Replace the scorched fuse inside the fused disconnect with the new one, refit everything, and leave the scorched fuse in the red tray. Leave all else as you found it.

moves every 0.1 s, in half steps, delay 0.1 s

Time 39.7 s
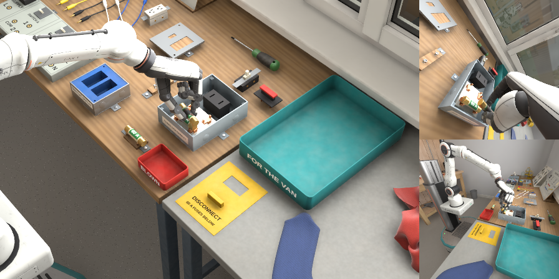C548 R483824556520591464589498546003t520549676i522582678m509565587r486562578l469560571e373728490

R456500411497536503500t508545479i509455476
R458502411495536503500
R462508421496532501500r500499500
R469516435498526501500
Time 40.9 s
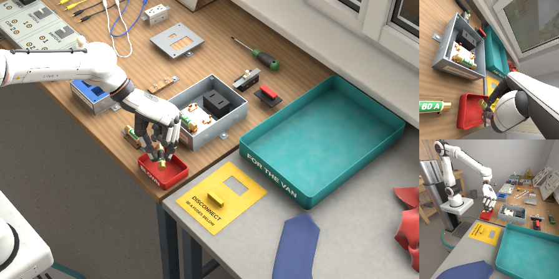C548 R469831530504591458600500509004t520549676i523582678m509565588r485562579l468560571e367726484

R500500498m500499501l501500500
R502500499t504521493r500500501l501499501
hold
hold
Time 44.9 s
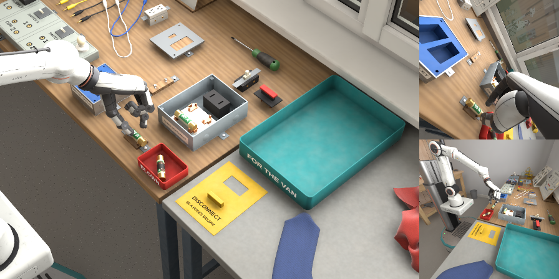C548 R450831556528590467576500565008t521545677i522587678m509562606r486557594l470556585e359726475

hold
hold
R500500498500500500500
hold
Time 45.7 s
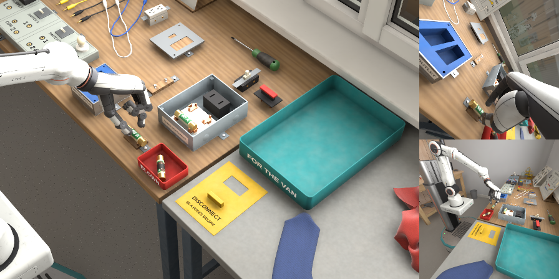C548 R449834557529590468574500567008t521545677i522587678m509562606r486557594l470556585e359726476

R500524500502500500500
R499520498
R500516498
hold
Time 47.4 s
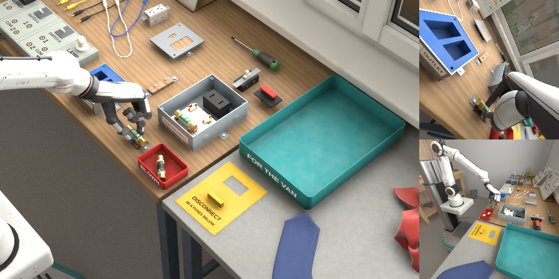C548 R449840557528591469574500567002t521549677i522582678m509562601r486557590l470556581e361726478

R504466501m500500496r500501496
R515446506t503525491m500500496r500501496l500501497
R531436510
R554446522m500500496r500501496l500501497
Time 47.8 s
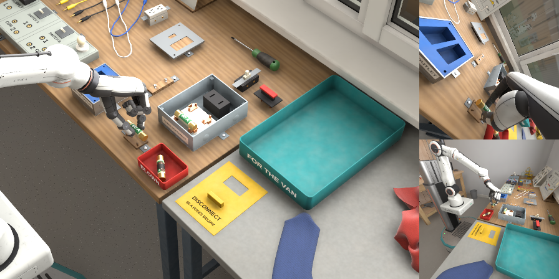C548 R452831558529591469574499567002t521550676i522583678m509563595r486558584l470558576e359726476

R575468531
R586486535m500500496r499501497l500501497
R588494536
R590498536m500501497r499502498
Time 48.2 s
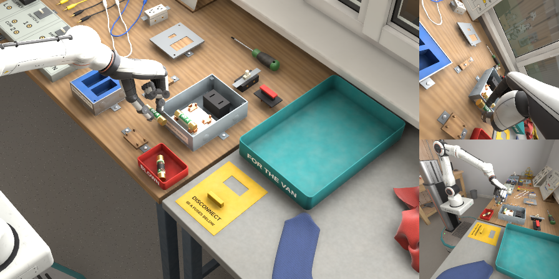C548 R465825564527591469574501567002t521550676i522583678m510563592r486559581l470558574e366726484

R588500536
R586500535
R579502532
R554512522
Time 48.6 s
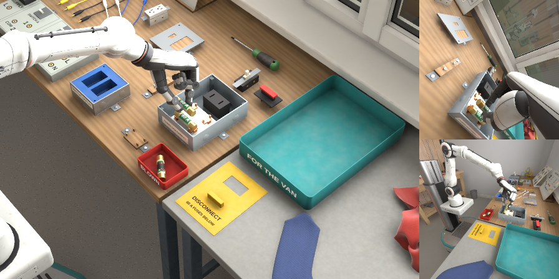C548 R487825573527591468574501567002t521550676i522583678m510564589r485560580l469559572e381731499

R530518511
R509512504
hold
R499500498
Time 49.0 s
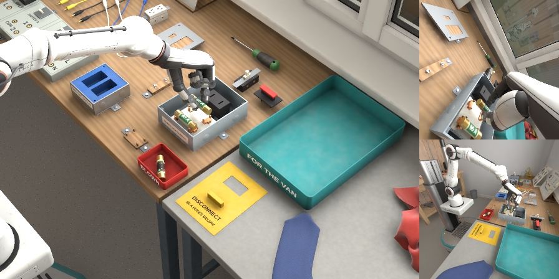C548 R493828576528591469574501567002t521550676i522583678m510564589r485560580l469559572e384732501

hold
Rt505530489i506471488r500501500
R499502498500502500500t507544480i509458478m500500501
R499508498500504500500t507546478i506455475
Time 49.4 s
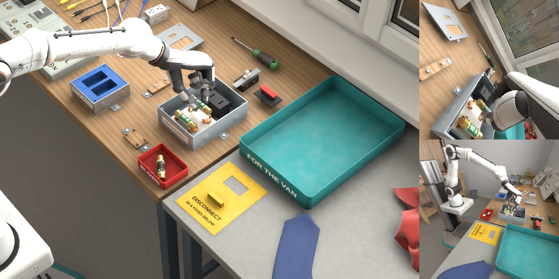C548 R493828576528591469574500567001t520551676i531582679m510564589r486560580l469559572e385733501

R499514498500504500500t510544479i501453474m499500500
R499516498t514545479i507454475m500500499
R498516500
R498518500
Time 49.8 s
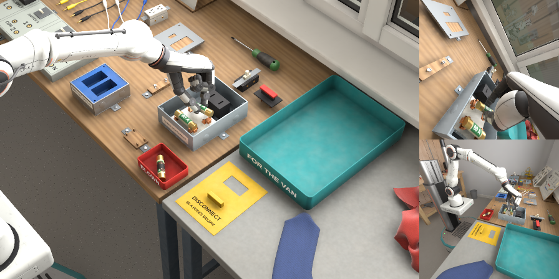C548 R493832575527591468576500565000t516552676i523582678m509564589r486561580l469559572e385733503

R499522498t515546478r500501499
R499528494
R501526494
R503528495t506547477
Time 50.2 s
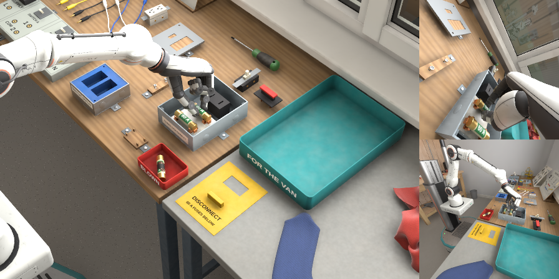C548 R492834575528591468576499565001t521551676i523582678m510564589r486561579l469559572e386733503

R503532495
R504534493
R504534493
hold
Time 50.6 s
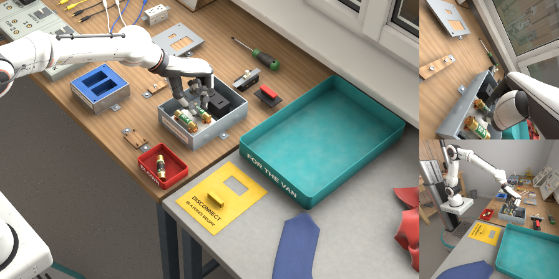C548 R492834575528591469576499565001t520551676i523582678m510564589r486561579l469559572e386733503

hold
R503522495
R501510496
R501500496
R500492498
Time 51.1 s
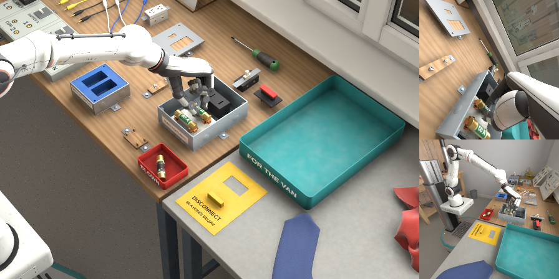C548 R492834575528591468576500565000t520551676i523582678m510564589r486561579l469559572e386734503

R500492498
hold
Rt508535483i507467482
Rt508533485i506469484
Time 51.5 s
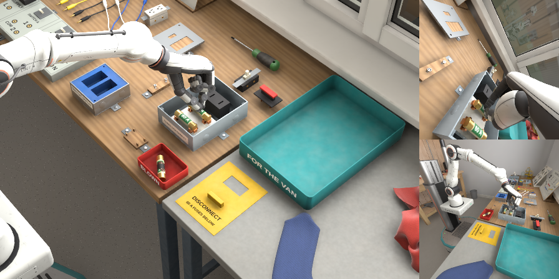C548 R493832576528591468576499565000t518560673i524573675m510564589r486561579l469559572e386733503

R497506495t503488503i498512503m499498512r500496510l501497509
R499496498500498500500t504484503i498516503
R500486498500496500500
R500482498t501490501m500500503r500500503
Ri499503500m500500503r500500503l500500503
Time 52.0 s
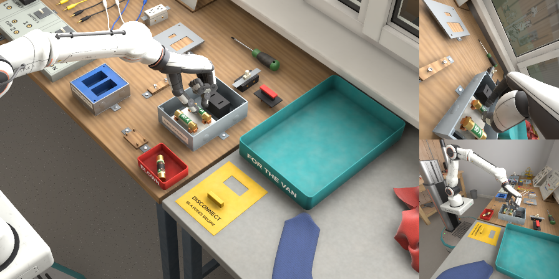C548 R493831576528591469575500566006t521547676i522586678m509562600r486557589l470556581e385733502

Rt500499500m500500503r500500503
Rm500500503r500500503
R500500498m500500502r500500502l501500502
R499510498
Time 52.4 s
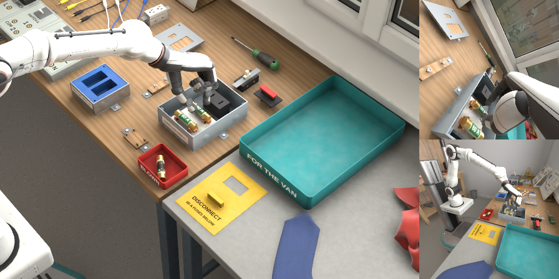C548 R493830576528591469574500567011t521544676i522589678m509562604r486557593l469556584e385733502

R499520498
R498524500
R498522500
R499514498
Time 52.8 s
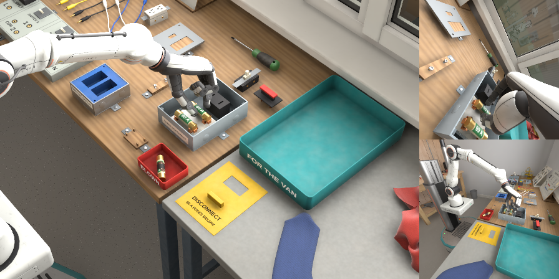C548 R493834576528591469574500567011t521544676i522589678m509562605r486557594l470556585e386733503

hold
R499498498500500500500m499500501
Ri501500500
Rt500502500i501498500
Rt500504500i501496500
